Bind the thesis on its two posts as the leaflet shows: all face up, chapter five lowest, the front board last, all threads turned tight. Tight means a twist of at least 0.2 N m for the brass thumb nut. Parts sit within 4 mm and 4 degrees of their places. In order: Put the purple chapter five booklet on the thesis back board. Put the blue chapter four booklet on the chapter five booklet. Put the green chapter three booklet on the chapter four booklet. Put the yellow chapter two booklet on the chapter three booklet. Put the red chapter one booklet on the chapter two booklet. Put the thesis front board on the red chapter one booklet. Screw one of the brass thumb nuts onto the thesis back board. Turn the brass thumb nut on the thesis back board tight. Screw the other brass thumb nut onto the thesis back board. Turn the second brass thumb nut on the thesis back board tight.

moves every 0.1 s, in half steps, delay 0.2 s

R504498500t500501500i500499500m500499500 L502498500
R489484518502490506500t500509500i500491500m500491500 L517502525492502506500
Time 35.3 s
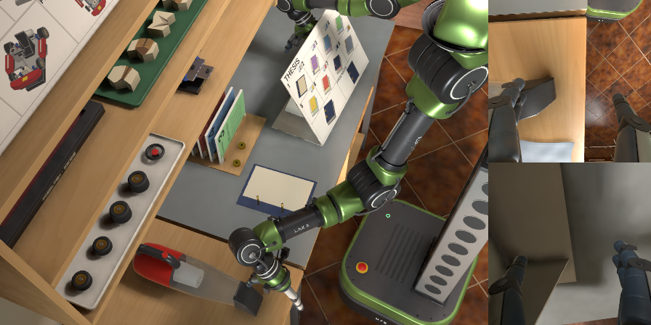C557 R530847590500600500414500551126t500425646i512574647m488574647e585760557 L495848372500600500586500449126t500575645i512426647m488426647e558783416

R466462545505476516500t500512500i500488500m500488500 L541510564481506515500
R449440572509464524500t500511499i500489499m500489499 L562514602471508521500
R445426586511454528500t500510499i500490499m500490499 L573514621463510523500
R454416592511448528500t500511500i500489500m500489500 L579510625463510523500
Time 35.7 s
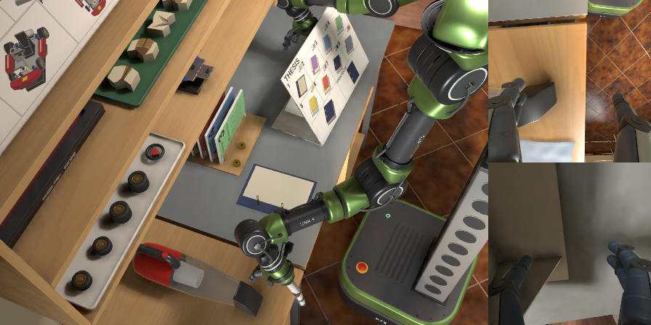C557 R525842595493600502409493542108t500437646i512562647m488562647e584758559 L499849380494599491585500447126t500575645i512426647m488426647e569786423

R466408593513444526500t500512500i500488500m500488500 L581510623465510525500
R485404591513440522500t500512500i500488500m500488500 L586508615473510527500
R505402586513438520500t500512500i500488500m500488500 L592506609481510529500
R531406579513438520500t500512500i500488500m500488500 L602502596493508526500
